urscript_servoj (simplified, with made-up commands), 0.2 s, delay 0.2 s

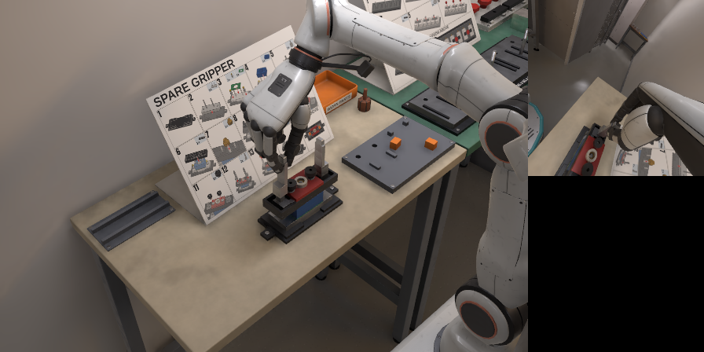R joints 2 2 92 3 108 -129, 501 115 182, 1 0 -100, -1 100 0, 0, tips 22 53 176, 23 77 177, 9 64 89, -15 61 79, -31 59 72. Torso joints 345. Base. Camera -168 690 942, 58 -46 -67, -65 -76 -4
servoj([0.0421, 0.0295, 1.5989, 0.0487, 1.8823, -2.2551])
rq_move(255)
set_thumb([0.022, 0.053, 0.176])
set_index([0.023, 0.077, 0.177])
set_middle([0.009, 0.064, 0.089])
set_ring([-0.015, 0.061, 0.079])
set_little([-0.031, 0.059, 0.072])
set_torso([0.345])
set_base([0.000, 0.000, 0.0000])

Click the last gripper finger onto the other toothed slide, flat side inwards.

servoj([0.0422, 0.0289, 1.6158, 0.0573, 1.8646, -2.2563])
set_thumb([0.025, 0.073, 0.169])
set_index([0.026, 0.058, 0.169])
set_middle([0.009, 0.064, 0.090])
set_base([0.000, 0.000, -0.0001])
